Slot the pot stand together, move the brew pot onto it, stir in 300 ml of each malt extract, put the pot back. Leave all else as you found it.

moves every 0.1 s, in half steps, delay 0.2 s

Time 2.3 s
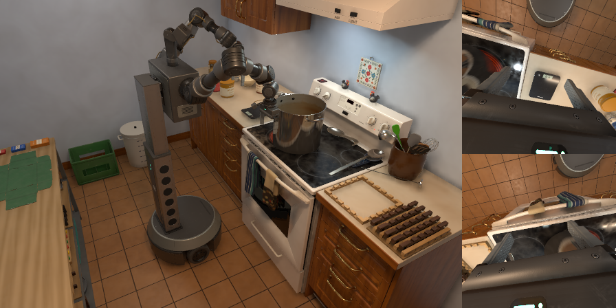C533 R547709632500600500451500587110e503608599 L508690751500600500451500587110e451597779

hold
R500494500 L500494500
R500480500e500482500 L500480500e500482500
R500464500e500464500 L498464500e500464500
R498456500e502456500 L498458500e502454500
R498464500e502462500 L498464502e502462500
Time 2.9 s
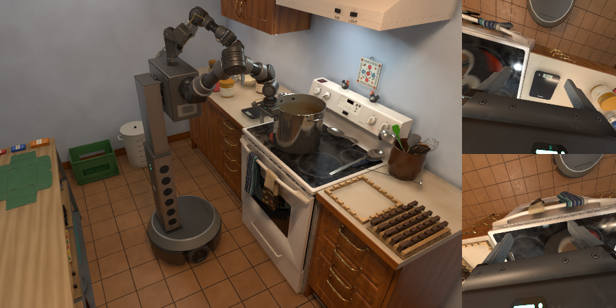C533 R548706632500600500451500587110e502607599 L508687751500600500451500587110e451596779

R498478502e502476500 L500478502e502476500
L500492500
hold
hold
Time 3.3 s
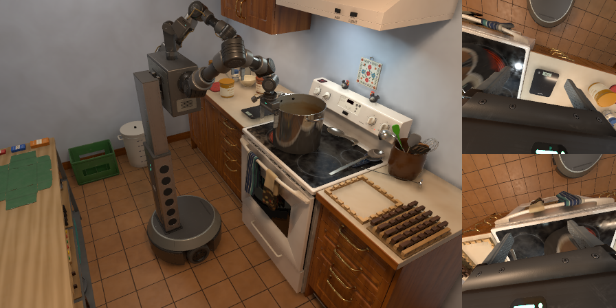C533 R547700632500600500451500587110e503599599 L508681751500600500451500587110e451588779

hold
hold
R500498500
B500500496
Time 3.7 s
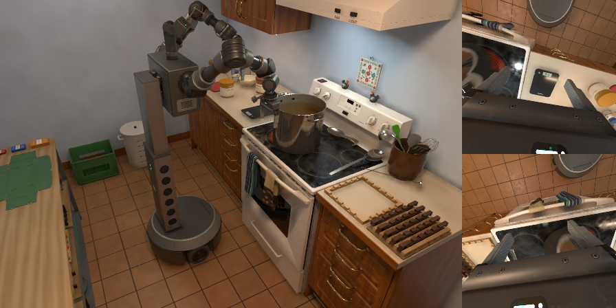C533 R547700632500600500451500587110e503599599 L508681751500600500451500587110e451588779

B500500489
B500500481
B500500473
R497500495 B500500466
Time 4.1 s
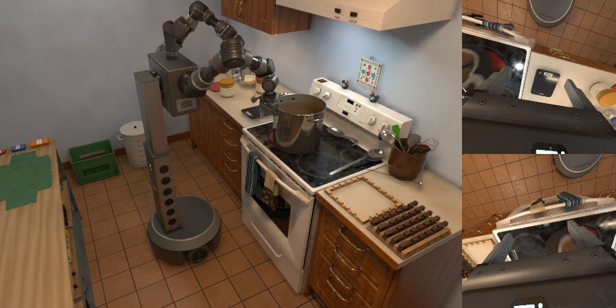C533 R546700630500600500453500588110e501599598 L509681749500600500453500588110e452588778

B500500460
L500500498 B500500454
B500500448
B500500443
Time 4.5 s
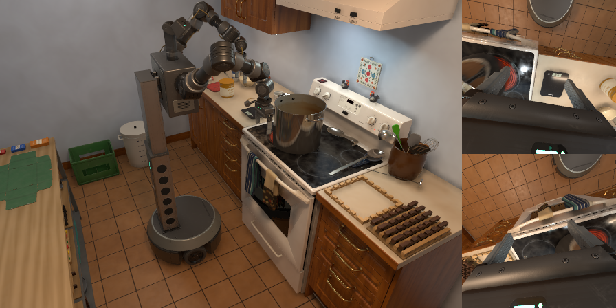C533 R537700615500600500462500593110e491599589 L514681738500600500462500593110e459588773

B500500437
R498500498 B500500431
L498498498 B500500428
B500500425
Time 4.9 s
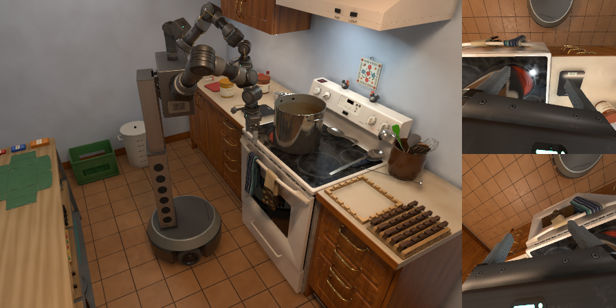C533 R520700593500600500479500598110e471599576 L519681718500600500479500598110e470588763

R498498500 B500500421
L498500500 B500500419
B500500416
B500500415
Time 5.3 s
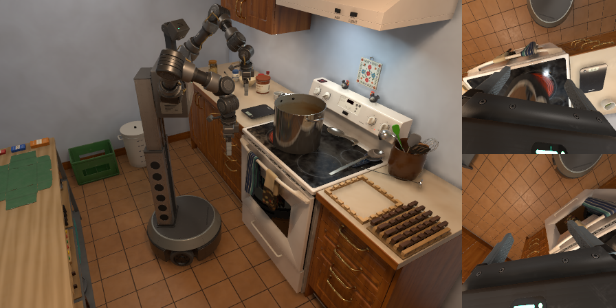C533 R492700569500600500502500600110e441599565 L519681691500600500502500600110e482588747

B500500416
B500500416
B500500415
B500500416
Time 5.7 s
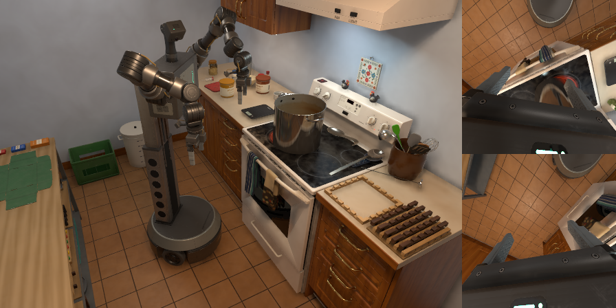C533 R456700551500600500527500596110e406599560 L513681663500600500527500596110e491588726

B500500419
B500500422
B500500426
B500500429
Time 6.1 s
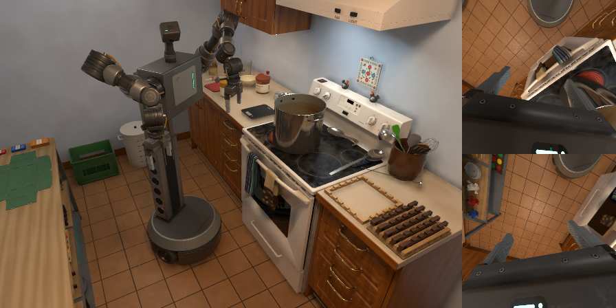C533 R417700544500600500550500587110e370599565 L500681638500600500550500587110e495588704

B500500434
B500500438
L502500502 B500500444
R502500502 B500500451
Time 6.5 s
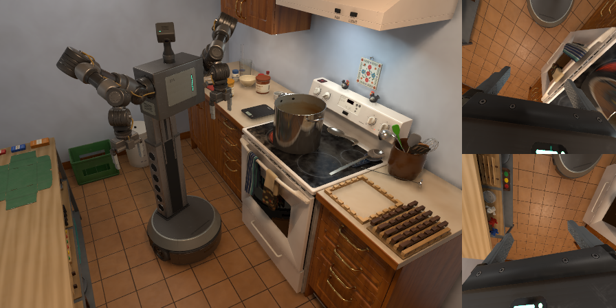C533 R384700545500600500567500574110e342599575 L485681619500600500567500575110e493588685

B500500457
R504498501 B500500463
L504500503 B500500469
B500500477
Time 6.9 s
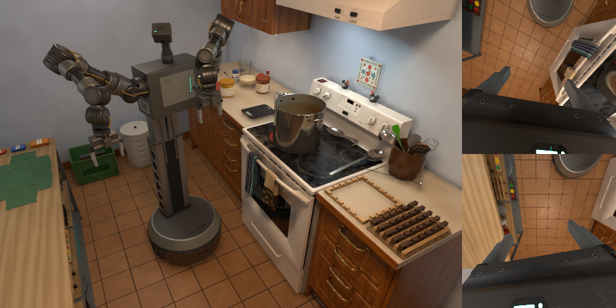C533 R362700549500600500577500564110e324599586 L472681609500600500577500564110e489588672

R502500500 B500500485
R504500501 B500500492
B501500497
B506500500
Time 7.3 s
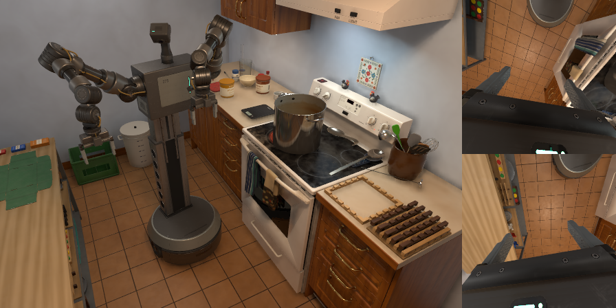C533 R353700552500600500581500559110e316599592 L466681605500600500581500559110e487588666

L504500501 B513500501
B520500501
L505502495 B526500500
B533500500
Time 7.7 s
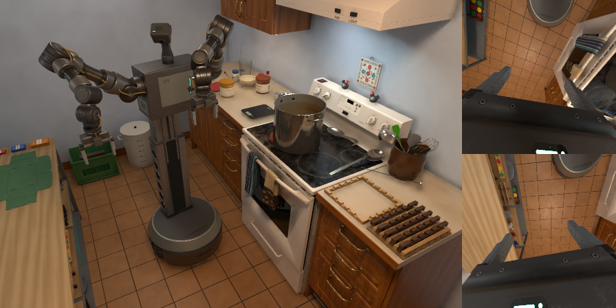C533 R355699550500600500581500559110e317599591 L468681603500600500581500559110e489588663

B539500500
B545500501
B550500501
B555500500
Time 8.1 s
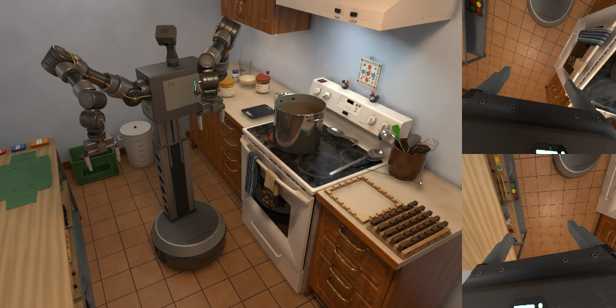C533 R364700537500600500581500559110e325599580 L477681590500600500581500559110e497588652

B559500500
B563500500
B566500500
B570500500
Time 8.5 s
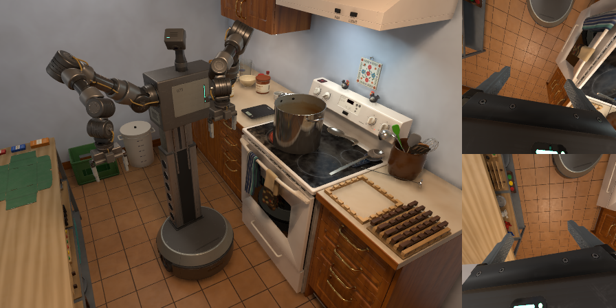C533 R379699518500600500581500559110e339599561 L492681571500600500581500559110e511588634

B571500501
B573500501
B573500500
B574500500
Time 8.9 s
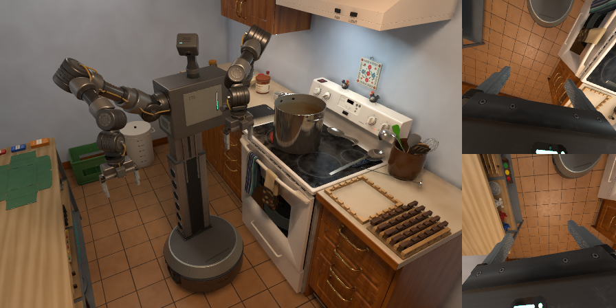C533 R396700494500600500581500559110e356599537 L510681547500600500580500559110e528588610

B574500500
B573500500
B570500500
B568500501
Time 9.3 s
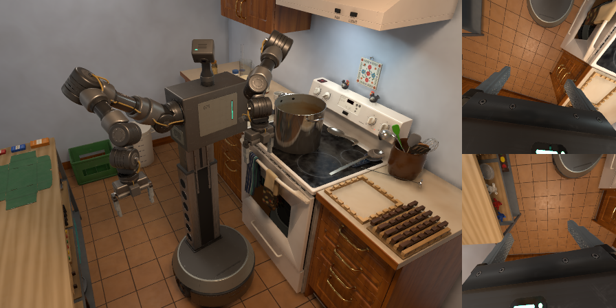C533 R415700468500600500581500559110e375599511 L529681521500600500580500559110e547588585

B565500501
B561500500
B558500500
B553500500
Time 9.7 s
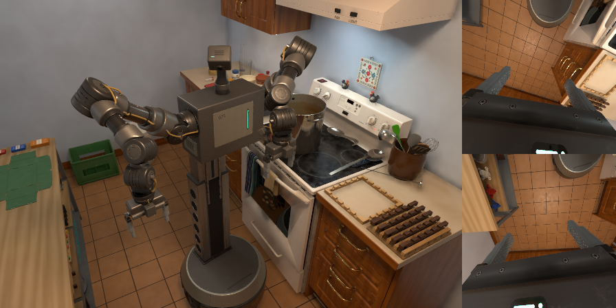C533 R433700444500600500580500559110e393599488 L546681498500600500580500560110e564588561

B548500500
B542500500
B536500500
B530500500
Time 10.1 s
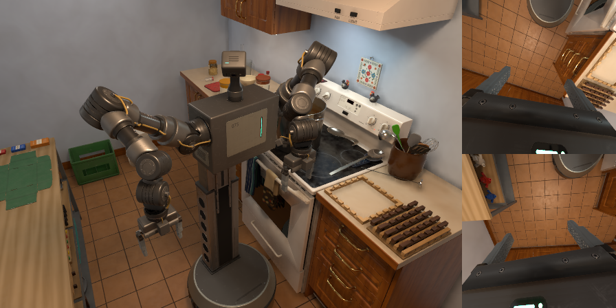C533 R446700426500600500580500559110e406599469 L559681480500600500580500559110e578588543

B523500500
B517500500
B510500500
B504500501
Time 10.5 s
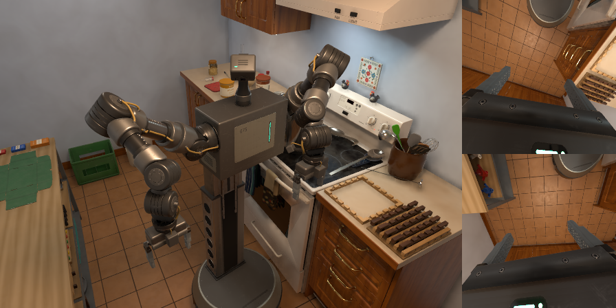C533 R453700417500600500580500559110e414599458 L566681470500600500580500560110e586588532

B500500505
B499500512
B499500520
R504500499 B500500528
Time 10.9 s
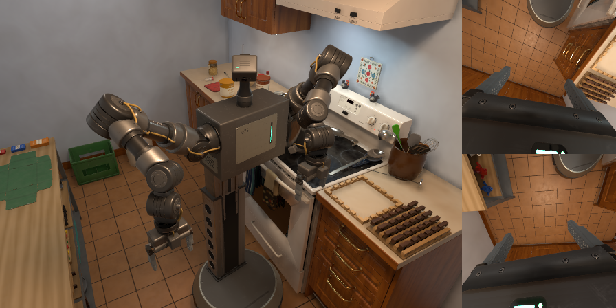C533 R455700415500600500580500560110e416599456 L568681470500600500580500560110e588588530

L506502499 B500500535
R506500499 B500500541
B500500547
B500500553
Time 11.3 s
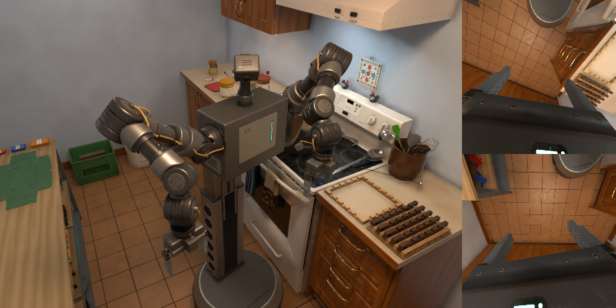C533 R469700411500600500574500567110e425599449 L576681476500600500574500567110e590588537

R500498502 B500500559
R502498500 L502500502 B500500564
B500500570
L504500503 B500500573
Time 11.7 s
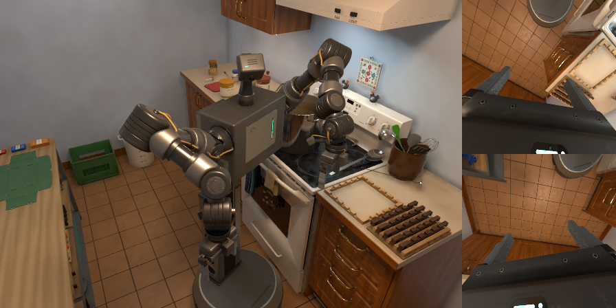C533 R495700408500600500562500578110e444599438 L590681489500600500562500578110e594588550

B500500577
B500500580
R499498504 B500500583
B500500583
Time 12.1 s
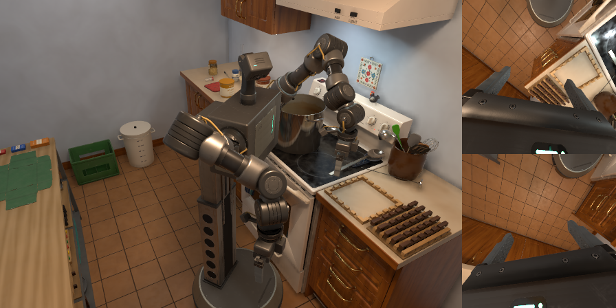C533 R530700409500600500543500590110e474599428 L605681510500600500543500590110e595588570

R502500502 B500500585
B500500585
B500500585
B500500584
